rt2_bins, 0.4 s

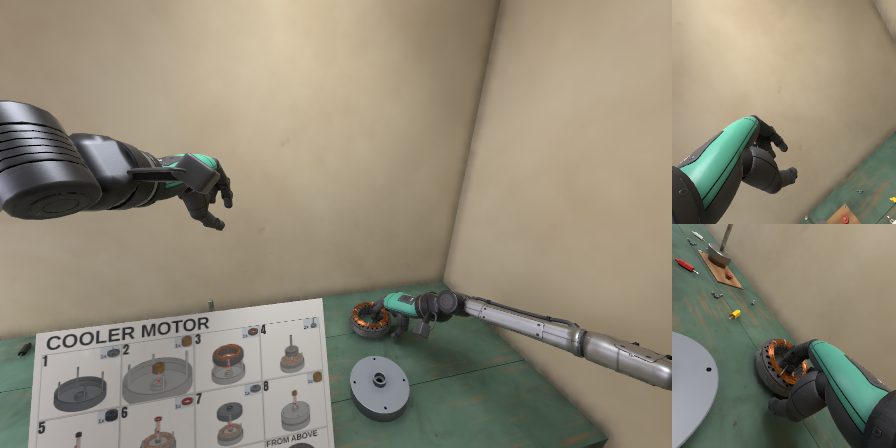R 635 -197 859, 20 17 -96, 74 62 26, 45, tips 15 17 125, 23 77 125, 6 76 125, -10 40 66, -21 39 60. L 521 140 1239, 55 -10 -83, -82 14 -56, 15, tips 15 -26 125, 15 -68 125, 7 -43 74, -10 -40 66, -21 -39 59. Base. Camera 137 -9 1367, 92 -9 -37, -9 -100 1

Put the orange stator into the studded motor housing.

0 126 126 128 128 128 128 135 128 128 128 128 128 128 128 128 128 128 128 128 128 128 128 128 128 128 128 128 128 215 128 128 128 128 128 128 128 128 128 128 128 128 128 128 128 128 128 128
